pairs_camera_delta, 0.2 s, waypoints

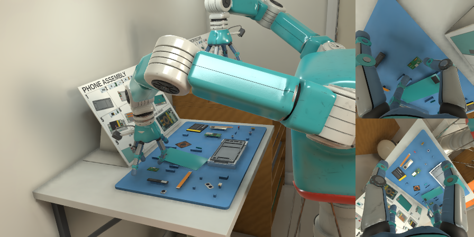R 153 -186 1124, 9 94 33, -40 34 -85, 126, tips 0 -73 123, 72 0 123, 0 72 123, -72 0 123. L -79 125 973, 13 91 39, -89 -7 46, 44, tips 0 32 123, 96 0 108, 0 -25 124, -96 0 108. Base. Camera 480, -9 -94 -33

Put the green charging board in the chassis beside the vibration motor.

R: position x=+0 y=+0 z=+0 | L: position x=+1 y=+8 z=+4 rotation rx=+0.1 ry=+0.1 rz=+0.3 grip=-12 thumb thumb_x=+0 thumb_y=-8 thumb_z=-3 index index_x=-1 index_y=+0 index_z=+1 middle middle_x=+0 middle_y=+13 middle_z=-5 ring ring_x=+1 ring_y=+0 ring_z=+1 | base forward=+0 left=+0 turn_left=+0.0
